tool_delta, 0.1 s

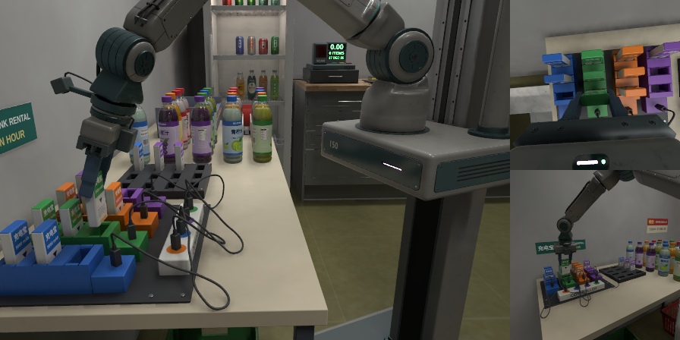R -276 218 616, -35 94 -1, -3 0 100, 45. Base. Camera 357, 0 30 95, 100 0 0

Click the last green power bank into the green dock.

R498500507500500500490 B500500500
